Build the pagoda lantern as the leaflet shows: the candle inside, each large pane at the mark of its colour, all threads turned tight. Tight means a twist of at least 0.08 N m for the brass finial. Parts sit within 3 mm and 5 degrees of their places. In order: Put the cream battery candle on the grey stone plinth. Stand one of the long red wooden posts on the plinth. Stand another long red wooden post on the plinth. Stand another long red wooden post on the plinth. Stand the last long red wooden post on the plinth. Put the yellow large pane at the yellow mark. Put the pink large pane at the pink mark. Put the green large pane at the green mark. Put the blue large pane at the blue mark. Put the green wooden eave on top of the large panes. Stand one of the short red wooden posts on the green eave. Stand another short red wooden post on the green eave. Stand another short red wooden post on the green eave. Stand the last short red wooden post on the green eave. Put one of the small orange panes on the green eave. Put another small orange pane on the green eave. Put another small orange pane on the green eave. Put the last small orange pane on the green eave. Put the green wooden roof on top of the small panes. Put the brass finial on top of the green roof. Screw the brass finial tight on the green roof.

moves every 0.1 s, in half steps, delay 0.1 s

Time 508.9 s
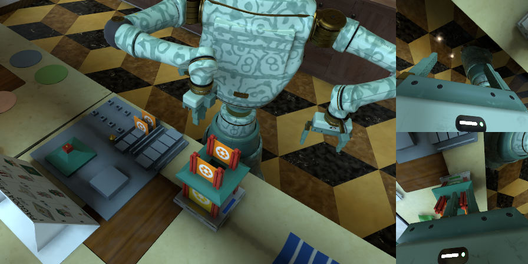C547 R508679428500600500561500580021e444627469 L614698419499600501403499524110e682639447

R428554565
R429556563
R432556563
R432556563
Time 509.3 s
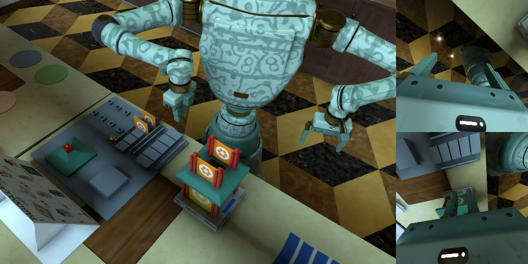C547 R494689440500600500560500580021e435632482 L614698419499600501403499524110e682639447

R432556563
R433558561
R435560559
R436560558
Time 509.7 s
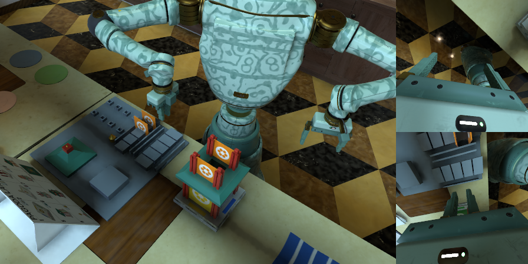C547 R478703454500600500560499580021e425639507 L614698419499600501403499524110e682639447

R433560558
R435560559
R437560556
R444554549
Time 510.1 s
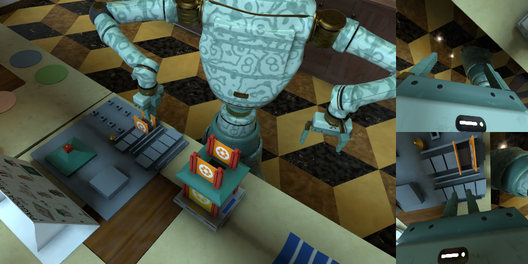C547 R465716467501600501560499580021e424639525 L614698419499600501403499524110e682639447

R455544540
R468530529
R480518518
R492508509
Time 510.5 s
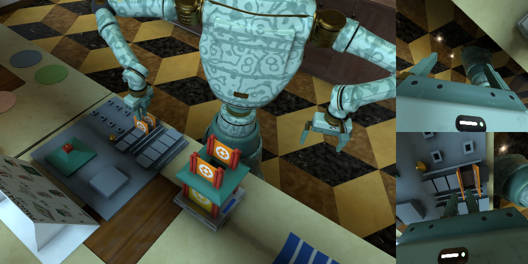C547 R457724474501600501560499580021e424637531 L614698419499600501403499524110e682639447

R498502503
hold
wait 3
R501500498
hold
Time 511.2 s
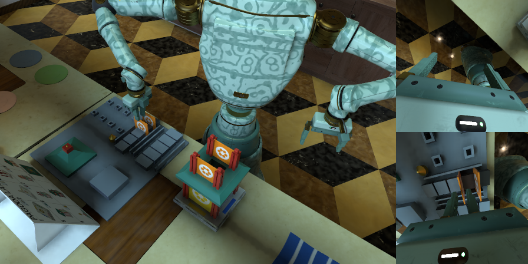C547 R455725475501600501560499580021e424637532 L614698419499600500403499524110e682639447

hold
hold
R500512500
R500526500
R500542500
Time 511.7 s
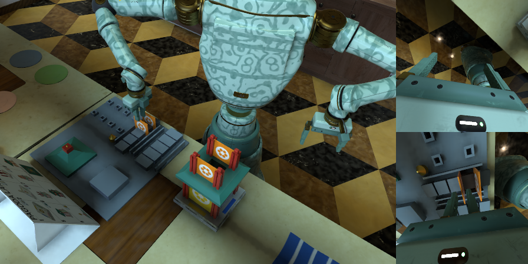C547 R455727474501600501560499580021e424638530 L614698419499600500403499524110e682639447

R502552501
R502552501
R500542500
R500524500
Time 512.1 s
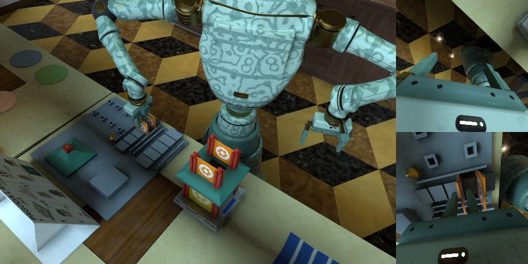C547 R456736474501600501560499580021e424641527 L614698419499600501403499524110e682639447

R501512503
hold
R500500500
hold
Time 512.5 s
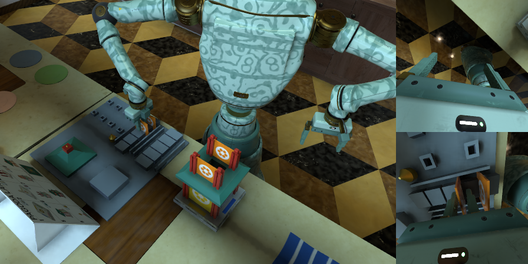C547 R456740475501600501560499580021e424643525 L614698419499600500403499524110e682639447

R500498500500500500479
hold
hold
hold
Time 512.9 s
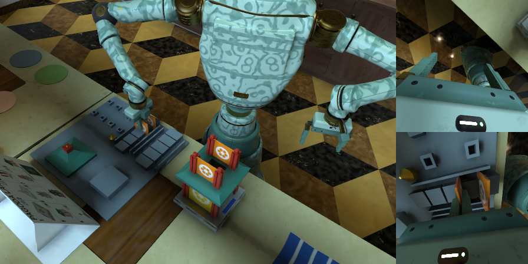C547 R456740474501600501560499580003e424643525 L614698419499600501403499524110e682639447

hold
hold
R500482500
R500460500
R503436499500494500500
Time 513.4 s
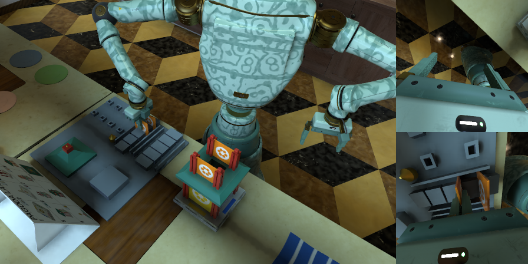C547 R456739474501600501560499580003e424642526 L614698419499600501403499524110e682639447

R505418496502486501500
R514406487502476501500
R523402477500468500500
R534402465500464500500
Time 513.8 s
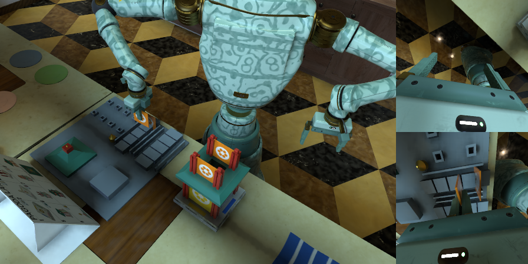C547 R457722473500600501553499585003e424637531 L614698419499600500403499524110e682639447

R542408456501466498500
R550414449501466498500e498500436
R553420444500464500500e502494416
R557426439500464500500e507496405
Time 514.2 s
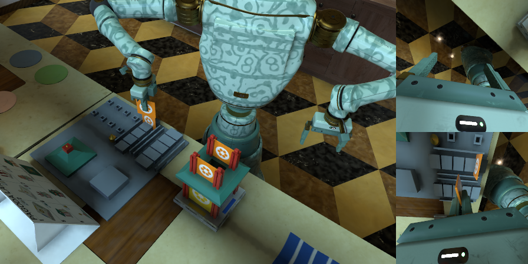C547 R465703465500600500530499595003e423636523 L614698419499600500403499524110e682639447

R562430436500466500500e513492397
R564436432500466500500e521488393
R565440431500466500500
R568444430501466498500
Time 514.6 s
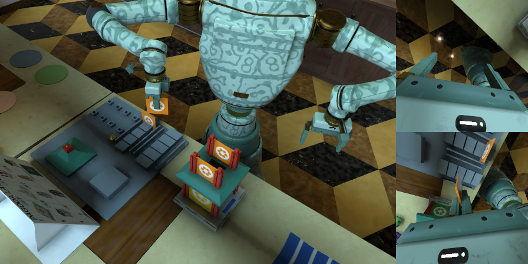C547 R479686449499600501501499600003e428633497 L614698419499600501403499524110e682639447

R569448429498466499500
R569452429498466499500
R570454427498466499500
R571458425498466499500
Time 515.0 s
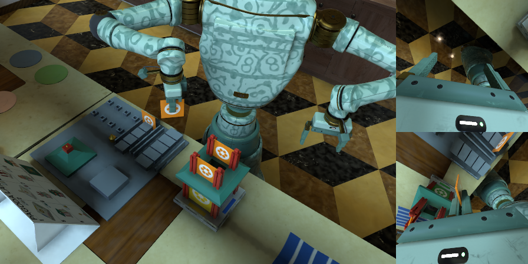C547 R492677436500600501479499598003e435629481 L614698419499600500403499524110e682639447

R571462425498466499500
R572466424498466499500
R572470421497466501500
R574474422497466501500
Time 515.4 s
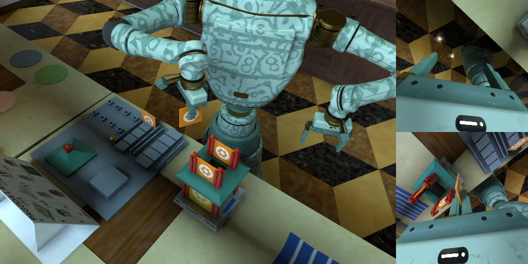C547 R507669420500600502455498589003e450625464 L614698419499600500403499524110e682639447

R574480422498466499500
R573488419497466498500
R570498420496468499500
R561512433496472499500
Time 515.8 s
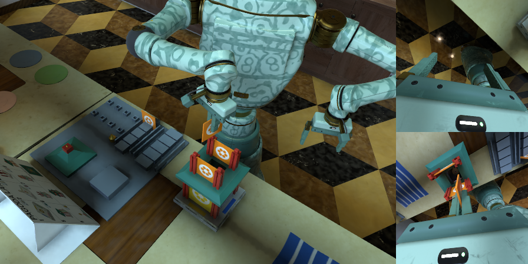C547 R523664403500600502434498575003e470624451 L614698419499600500403499524110e682639447

R548524448497476501500
R526528469497484501500
R509526487497490501500
R501516496
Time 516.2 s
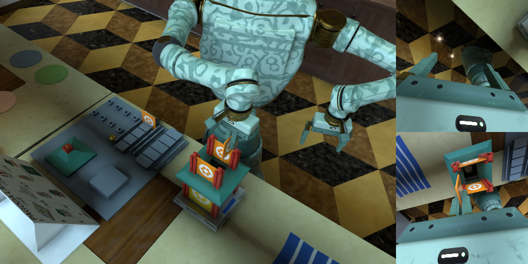C547 R534668392499600501422498562003e487628445 L614698419499600501403499524110e682639447

R500506500498498499500
hold
hold
hold
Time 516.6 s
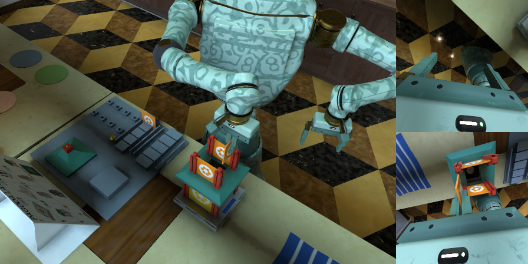C547 R534670391500600500420500561003e487630445 L614698419499600501403499524110e682639447

hold
hold
R497498501
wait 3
R499502502
R499506502
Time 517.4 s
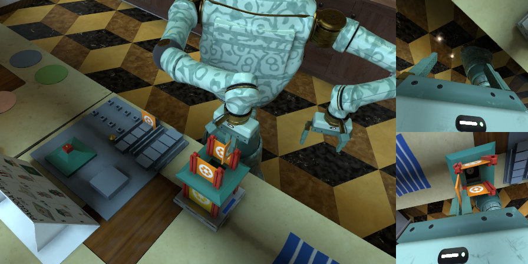C547 R533670391500600500420500561003e487630445 L614698419499600501403499524110e682639447

R499510502501500498500
R500510500e503516499
R500510500
R500510500
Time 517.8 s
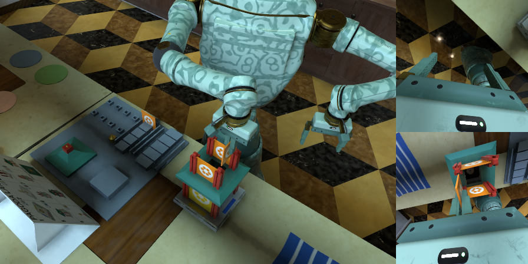C547 R533672391500600501420500561003e487632445 L614698419499600501403499524110e682639447

R499510502
R499510502
R499510502
R500510500
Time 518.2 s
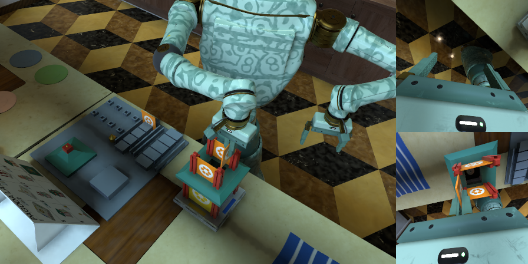C547 R533675391500600501420500561003e487634446 L614698419499600501403499524110e682639447

R500510500
R501510503
R501510503
R499510502
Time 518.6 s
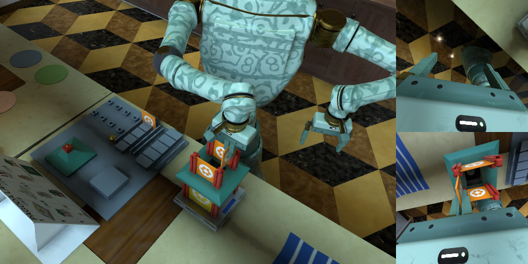C547 R533677391500600500420500561003e487635446 L614698419499600501403499524110e682639447

R500508500
hold
hold
hold
R499514502
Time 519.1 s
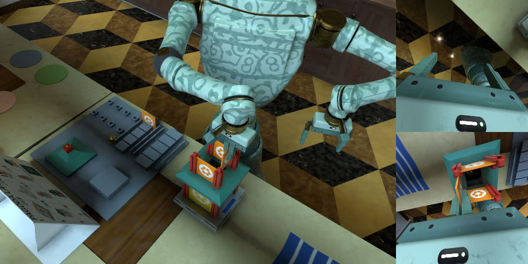C547 R533678391500600501420500561003e487637446 L614698419499600501403499524110e682639447

R499534502
R499554502
R500566500
R499564502
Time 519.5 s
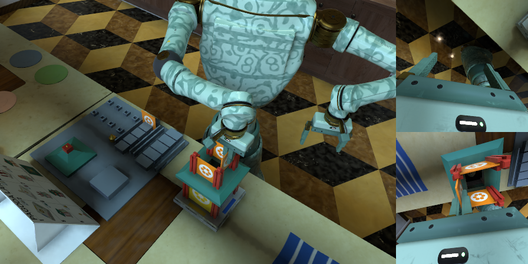C547 R533685391500600501420500561003e487641446 L614698419499600501403499524110e682639447

R499550502
R499530502
R499512502502500501518
R499504502
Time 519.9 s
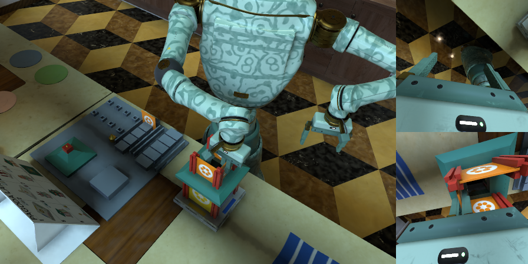C547 R533696391501600501420500561003e487648447 L614698419499600501403499524110e682639447

R499502502500500500500
hold
R502498501
hold
